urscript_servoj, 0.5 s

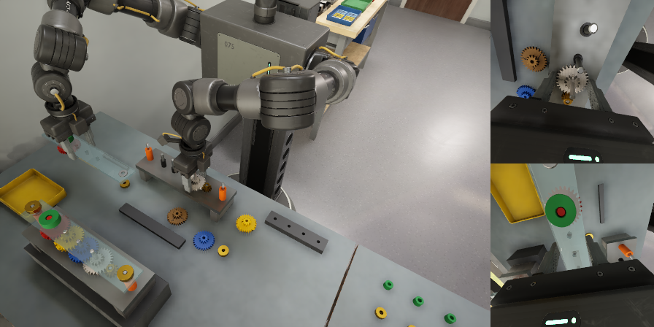R joints 122 20 -125 85 -70 31 -120, 589 -229 164, 0 0 -100, -100 -2 0, 49. L joints 112 4 -110 110 -66 14 105, 444 39 76, 0 0 -100, -100 -2 0, 58. Torso joints 680. Base. Camera 880 427 774, -60 -32 -73, -53 84 7
servoj([2.1248, 0.3559, -2.1810, 1.4900, -1.2161, 0.5425, -2.0917]) # right
rq_move(141) # right
servoj([1.9462, 0.0785, -1.9219, 1.9130, -1.1489, 0.2530, 1.8362]) # left
rq_move(120) # left
set_torso([0.680])
set_base([0.000, 0.000, 0.0000])

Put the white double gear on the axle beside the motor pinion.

servoj([2.1267, 0.3564, -2.1801, 1.4918, -1.2170, 0.5428, -2.0907]) # right
rq_move(164) # right
servoj([1.9437, 0.0788, -1.9219, 1.9138, -1.1493, 0.2500, 1.8453]) # left
rq_move(81) # left
set_base([0.000, 0.000, -0.0004])
